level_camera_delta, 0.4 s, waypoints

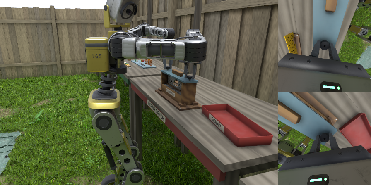R 266 244 1054, 0 100 0, 91 0 -41, 29. L 185 243 1325, 0 100 0, -98 0 -20, 28. Base. Camera 404, 0 30 95, 100 0 0

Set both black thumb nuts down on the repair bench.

R500478495500509500472 L498480504500510500472 B500500500
